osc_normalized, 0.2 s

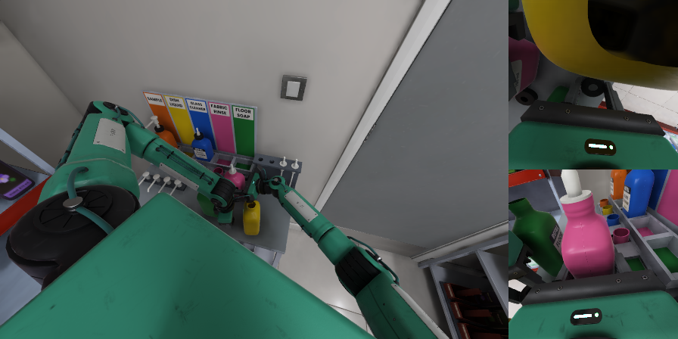R 456 374 88, -27 91 -30, 96 28 -1, 62. L 326 302 45, 0 0 -100, -85 -53 0, 43. Base. Camera 120 46 739, 54 35 -76, 55 -84 0

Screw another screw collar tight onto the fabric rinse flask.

[0.000, 0.000, 0.000, 0.000, 0.000, 0.000, -0.04, 0.014, 0.006, 0.277, -0.005, 0.001, 0.014, 0.28, 0.000, 0.000, 0.000]
